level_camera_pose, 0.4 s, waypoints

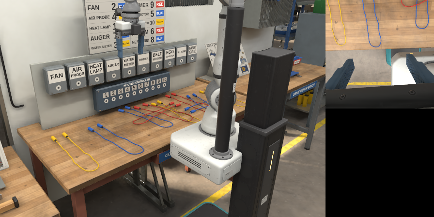R -126 250 1123, -4 100 3, 72 1 69, 91. Base. Camera 661, 0 40 92, 100 -1 0
R469562531496600503572501569091 B500500500

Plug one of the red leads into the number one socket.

R477564555489599509567501574033
